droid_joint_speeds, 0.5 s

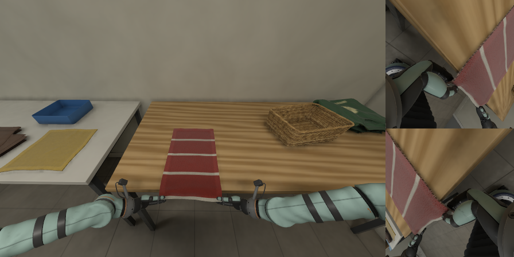R joints 69 68 -109 119 117 16 94, 393 -105 -7, 17 98 0, 31 -6 -95, 5, tips 14 32 102, 17 48 103, 3 52 104. L joints 30 67 -59 118 79 -18 135, 397 120 -6, 17 -98 0, -31 -6 95, 9, tips 14 -30 103, 17 -50 104, 3 -53 104. Torso joints 211. Base. Head 0 30. Camera 170 0 544, 77 0 -64, 0 -100 0

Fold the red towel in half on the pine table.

[0.00, 0.05, 0.06, 0.04, 0.04, -0.14, 0.15, 0.77, -0.001, -0.003, 0.000, 0.001, 0.006, 0.003, 0.000, 0.001, 0.001, 0.12, 0.07, -0.10, 0.04, 0.19, -0.02, 0.04, 0.78, 0.000, -0.001, 0.001, 0.001, -0.002, -0.001, 0.000, 0.001, 0.000, 0.001, 0.000, 0.000, 0.000, 0.00, 0.00]
